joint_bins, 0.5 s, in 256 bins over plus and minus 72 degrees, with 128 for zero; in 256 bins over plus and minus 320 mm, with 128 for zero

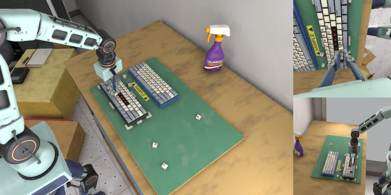R joints -19 14 -6 117 13 50 83, 417 133 1055, -3 14 -99, -98 -21 0, 15. Torso joints 420. Base. Camera 243 -511 1754, 30 56 -77, 83 -55 -8

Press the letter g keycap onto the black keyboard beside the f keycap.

126 133 126 124 130 125 144 28 128 128 128 128
